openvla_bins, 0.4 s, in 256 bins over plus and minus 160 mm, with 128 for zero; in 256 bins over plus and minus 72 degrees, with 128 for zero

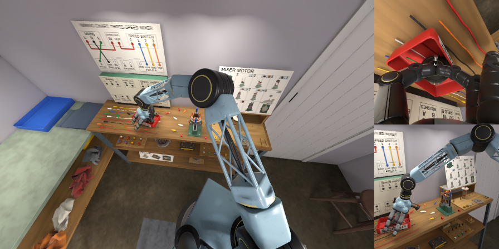R -308 -38 971, -19 43 88, -83 42 -38, 0, tips 0 -15 158, 30 106 172, 0 9 160, -30 99 175. Camera 806, 0 -58 -81

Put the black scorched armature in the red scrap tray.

128 127 127 128 128 128 0 128 128 128 128 128 128 128 128 128 128 128 128
